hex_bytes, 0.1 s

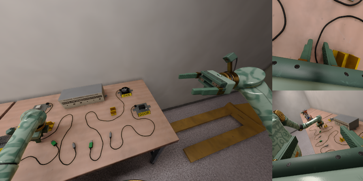R 200 211 281, -100 8 1, 2 15 99, 110. L -599 597 223, -40 91 -14, -35 -1 94, 26. Base. Camera 615, 0 67 75, 100 0 0

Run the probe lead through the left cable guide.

8008008008008008000007FA80180A800800800C37800800800
